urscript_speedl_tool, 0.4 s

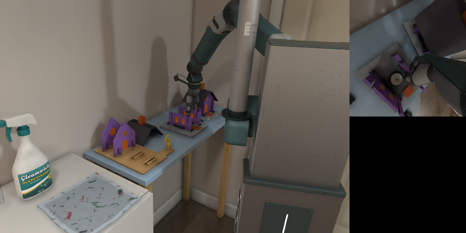R 80 537 1272, -25 78 -57, 37 62 69, 0, tips 24 58 116, 23 68 95, 5 69 101. Base. Camera 582, 1 40 92, 100 -2 0

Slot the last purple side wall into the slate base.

speedl(in_tool([-0.007, -0.001, -0.001, 0.00, -0.01, 0.00]), a=5)
rq_move(255)
set_thumb([0.000, 0.000, 0.000])
set_index([0.000, 0.000, 0.000])
set_middle([0.000, 0.000, 0.000])
set_base([0.000, 0.000, 0.000])
